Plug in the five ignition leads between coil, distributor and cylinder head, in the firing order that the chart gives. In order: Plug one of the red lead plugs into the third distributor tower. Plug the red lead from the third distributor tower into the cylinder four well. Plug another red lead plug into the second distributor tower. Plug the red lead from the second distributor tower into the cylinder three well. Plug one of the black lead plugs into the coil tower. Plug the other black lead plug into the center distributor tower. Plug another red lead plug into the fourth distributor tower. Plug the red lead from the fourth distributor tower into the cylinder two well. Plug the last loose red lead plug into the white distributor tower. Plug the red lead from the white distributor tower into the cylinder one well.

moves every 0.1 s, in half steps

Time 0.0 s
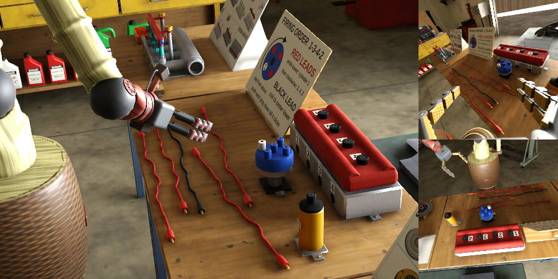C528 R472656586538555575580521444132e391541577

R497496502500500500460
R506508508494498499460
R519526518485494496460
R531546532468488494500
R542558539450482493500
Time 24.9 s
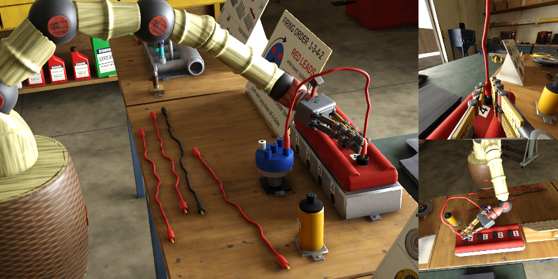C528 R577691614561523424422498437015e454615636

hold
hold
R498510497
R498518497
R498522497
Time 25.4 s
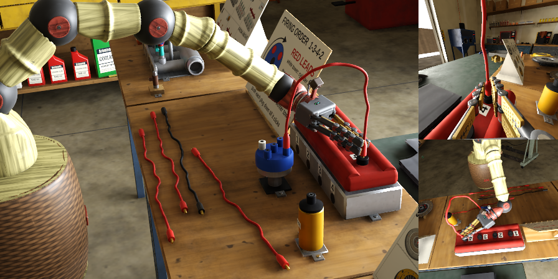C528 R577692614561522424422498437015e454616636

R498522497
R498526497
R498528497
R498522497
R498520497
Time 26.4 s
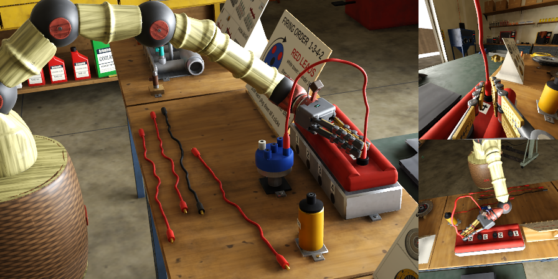C528 R577694614561523424422498437015e455617636

hold
hold
R498494497
R498496497500500500511
hold
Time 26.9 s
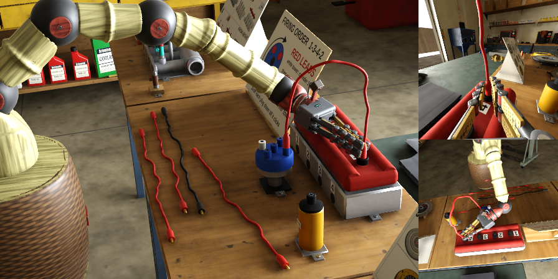C528 R577694614561523424422498437015e454616636

hold
hold
hold
hold
hold
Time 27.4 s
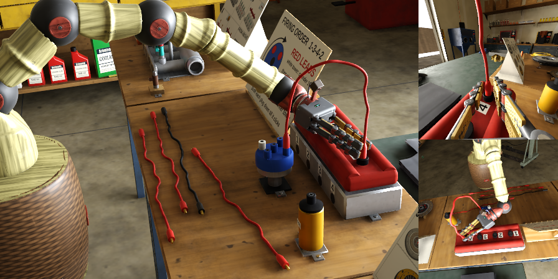C528 R577694614561523424422497437026e455616636

hold
R483492518
R466484538
R449476559
R442468566
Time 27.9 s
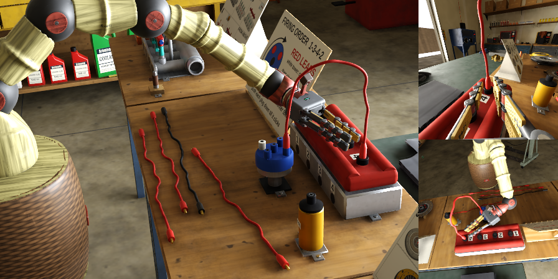C528 R570691623561523424423498437026e451612639

R435456577
R430446583
R425452594502502499500
R423468601505504496500
R424484605520508490500
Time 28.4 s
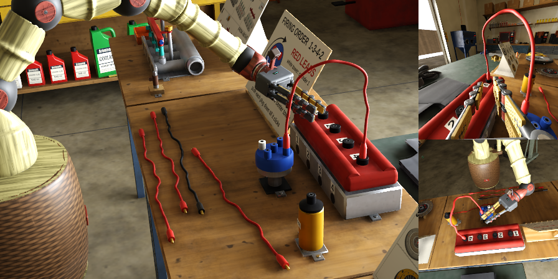C528 R552681646561524425422501437026e440602651

R424488602534514482500
R417488590549520475500
R409490576557524469500
R400486553559528468500
R392486533560532470500
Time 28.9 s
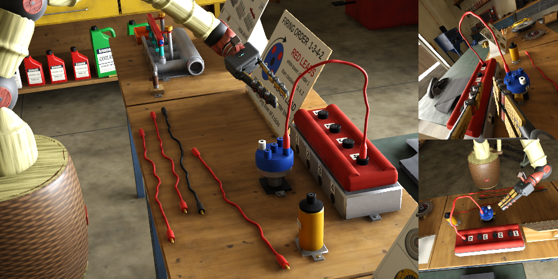C528 R529680666556543429418543462026e427592658

R387486510558536471500
R386484491557540472500
R387486473554544472500
R391486459552546473500
R403492438549548475500
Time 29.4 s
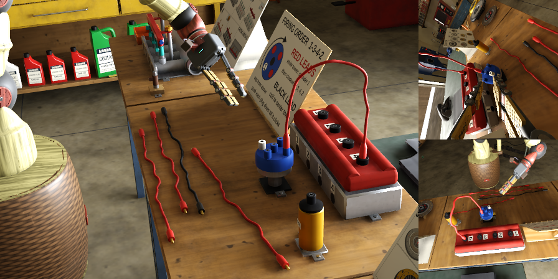C528 R501677662547562437430569517026e410574648

R419496419548552477500
R446504398546554478500
R475510386546556478500
R502514380544558479500
R521516382540560480500
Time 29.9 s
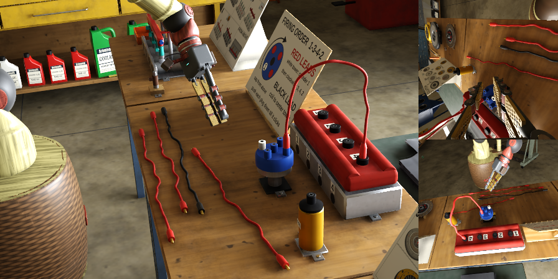C528 R493680635533578447465562570026e400563628

R531518384536560481500
R535518386536560481500
R535518386536560481500
R533518385533562480500
R533518385528562481500
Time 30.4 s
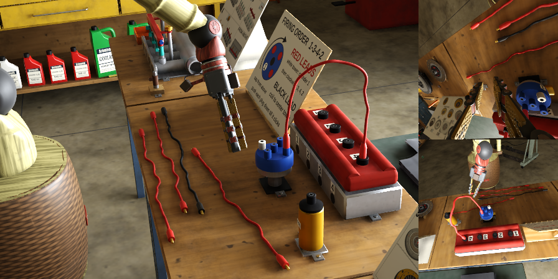C528 R503686606520589458519538590026e405563614

R535518384527564482500
R536520385525564484500
R537522387525564484500
R534528389524566485500
R534534392522566486500
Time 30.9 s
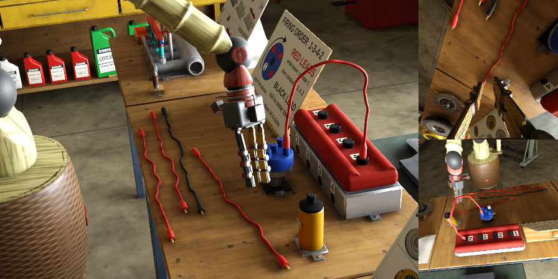C528 R513692577511595471571513569026e416568601

R536546398518562487500
R536554405515556486500
R531558422510544490500
R524556439505528494500
R517548460502514496500
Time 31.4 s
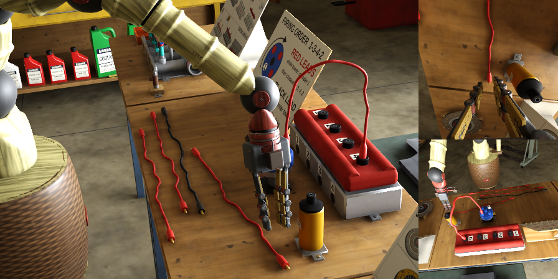C528 R521707556508597478593501537026e429579588

R512536473500506497500
R506518488
hold
hold
hold
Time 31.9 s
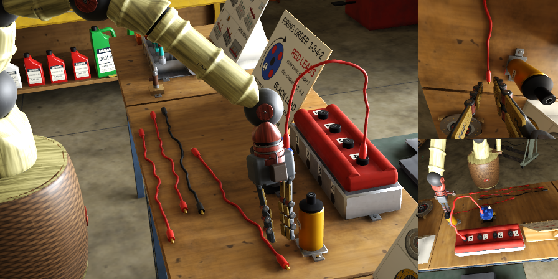C528 R523711553508597478593500536026e433583586

hold
hold
R498498504
hold
R498496504
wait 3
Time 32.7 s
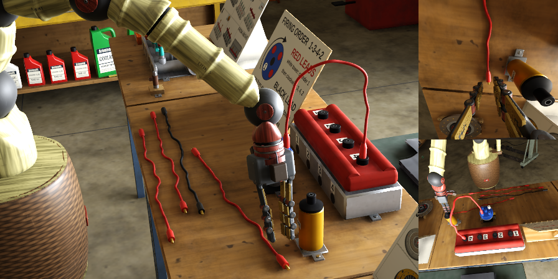C528 R523711553508597478593500536026e433583586

R497514502
R497532502
R497548502
R500546503
R497542500
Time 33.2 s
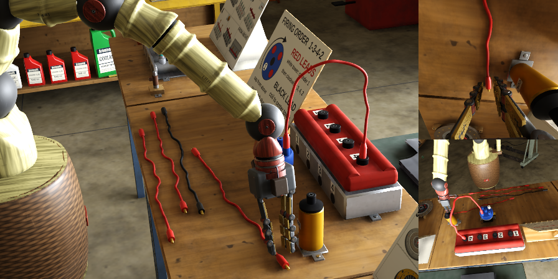C528 R523721554508597478593501536026e436588585

R499532498
R498524497
R498516497
hold
R497500500
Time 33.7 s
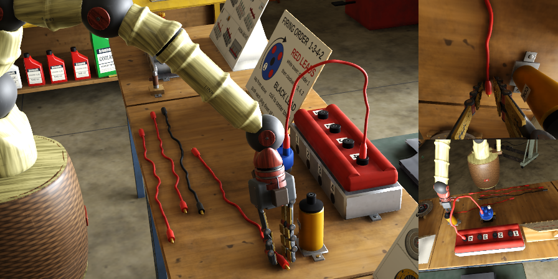C528 R523726553508597478593500536026e438592584

hold
R498500501500498500474
hold
hold
R496500501
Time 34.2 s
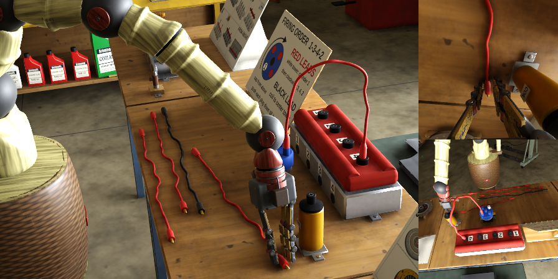C528 R524726553509597478593500537019e438592584

hold
hold
hold
hold
hold
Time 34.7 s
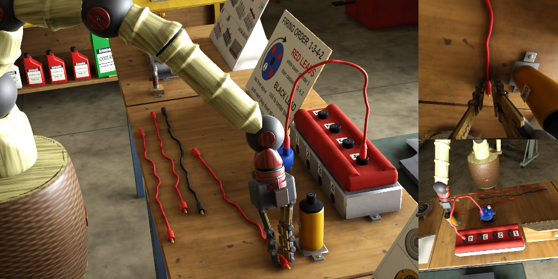C528 R524726553509597478593500537015e438592584

hold
R494480502
R495458504500502500500
R496434515507506492500
R493426528515514486500
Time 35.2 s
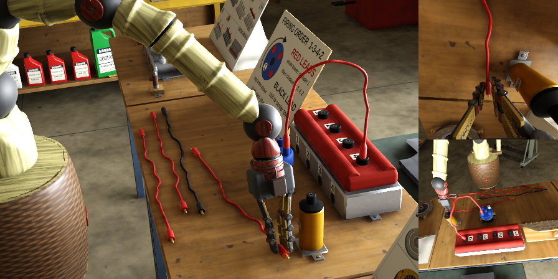C528 R523718555512597480594496534015e435587585

R489428541524520479500
R487436552534526475500
R487446562541530471500
R488454567544530475500
R487462570545528476500
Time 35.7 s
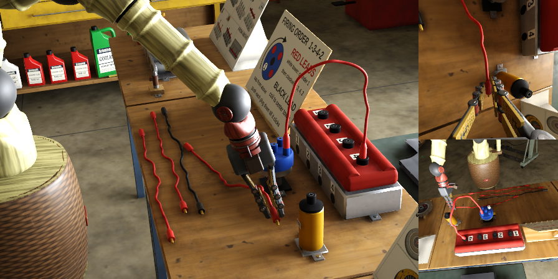C528 R520704569531595505595469506015e420574586

R487464572546528478500
R485466574549528478500
R487466572549528478500
R487466572548526481500
R487466572551524484500
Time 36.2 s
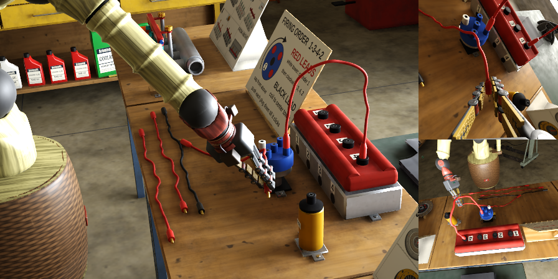C528 R517697587551580531585458468015e406573588

R487466575554522485500
R487468575554520485500
R487468575555518486500
R488468574556516488500
R490470573556516491500
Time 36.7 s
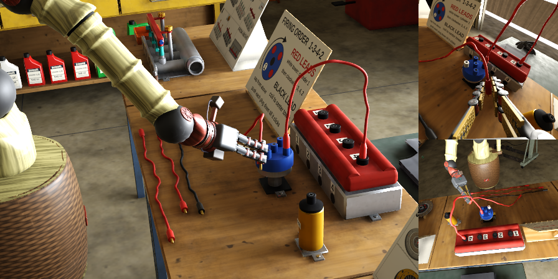C528 R514689606565554553573472438015e397579590

R494470575557514492500
R501474582557510492500
R513478583556508491500
R529486586542506493500
R544494585528504497500
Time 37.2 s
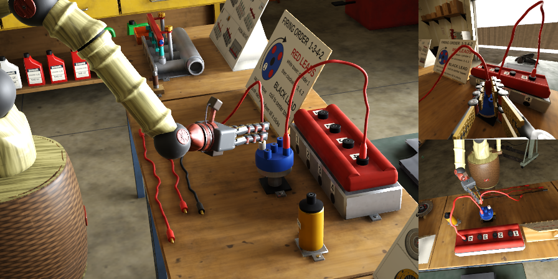C528 R518685627572525565567498426015e401587593

R551500574513502498500
R546504558
R537504542502500499500
R527502530
R516500515
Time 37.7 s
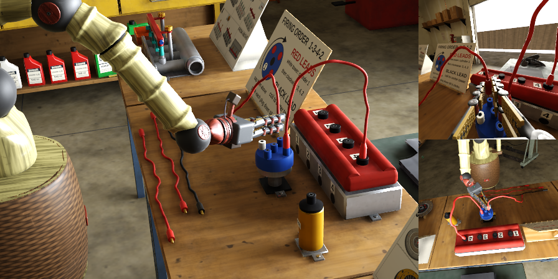C528 R528687639572523566567501426015e409592597

hold
hold
hold
hold
hold
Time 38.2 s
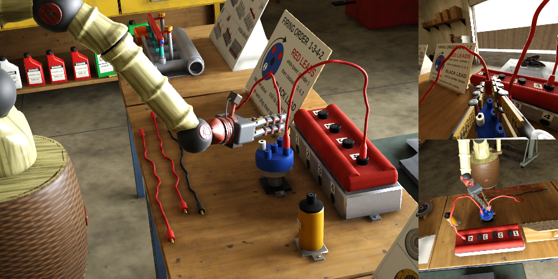C528 R528687639572523565567501426015e410592598

R499496498
R498496497
hold
hold
hold
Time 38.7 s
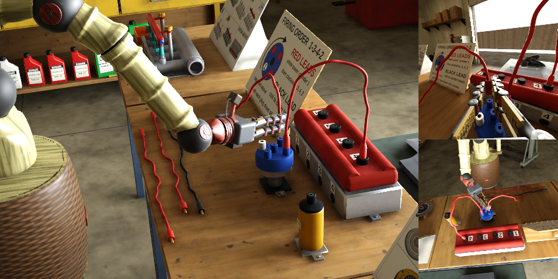C528 R528687639572523565567501426015e410592598

hold
R500504500
R501512502
R500514500
R499512498
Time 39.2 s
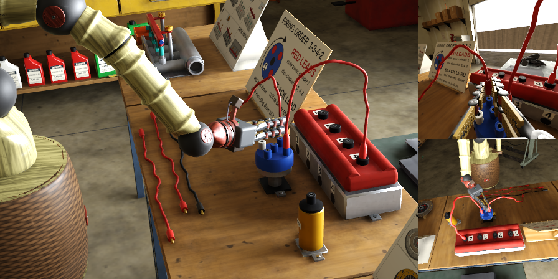C528 R529689639572523565567501426015e411594598

R497508500
R497508500
R497508500
R499508498
R498506501
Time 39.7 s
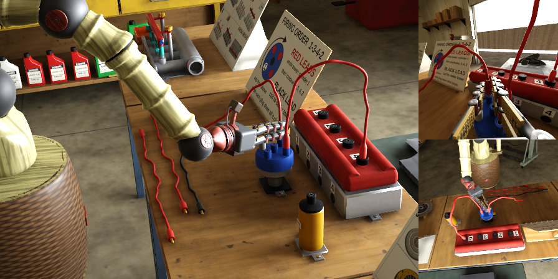C528 R529692639572522566567501426015e412596597

hold
hold
R498510501
R498518501
R498522501
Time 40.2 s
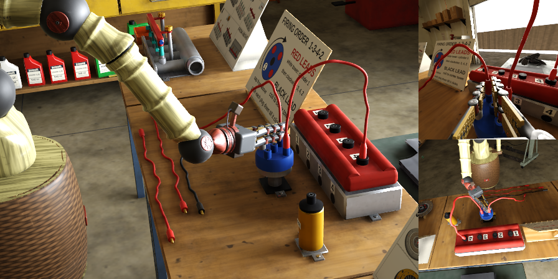C528 R529693639572521566567501426015e413597597

R498524501
R498526501
R498526501
hold
Re531484502
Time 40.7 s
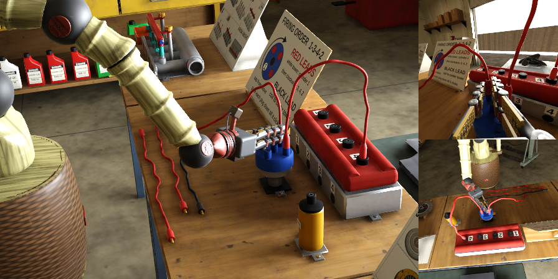C528 R529694639572520566567500426015e415599597

R498514501
R498506501
R498498501
R498494501
Re526472501
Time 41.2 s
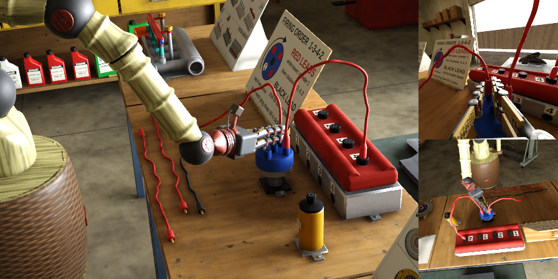C528 R529694639572522566567501426015e416596597

R497494500
hold
R497494500
hold
hold
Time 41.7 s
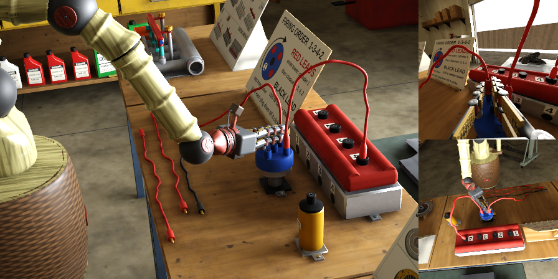C528 R529694639572523565567501426015e417594597

R497496500
R497498500500500500511
hold
hold
hold
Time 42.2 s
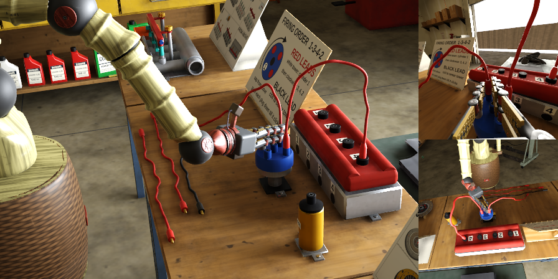C528 R529694639572522565567501426016e417594597

hold
hold
hold
hold
hold
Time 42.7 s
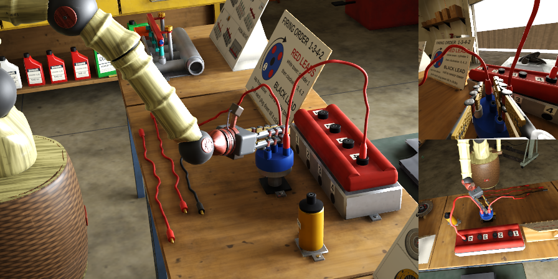C528 R529694639572523565567501426026e417594597

hold
hold
hold
hold
hold
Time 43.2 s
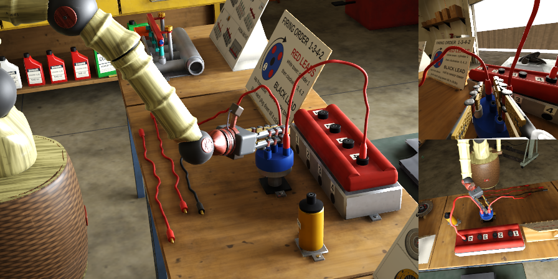C528 R529694639572523565567501426026e417594597

hold
R481492484
R460484467
R438476454495496496500
R424470452486492491500
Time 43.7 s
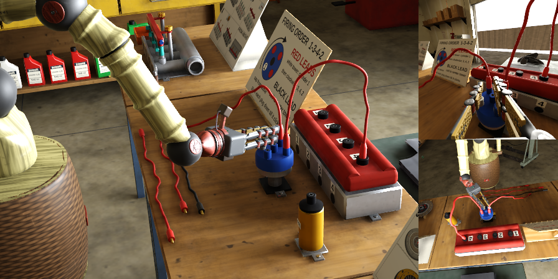C528 R520691632572523566568498427026e412591595

R415466461468484481500
R415462474454476472500
R422462486448468467500
R427466493445464467500
R434468495446460465500
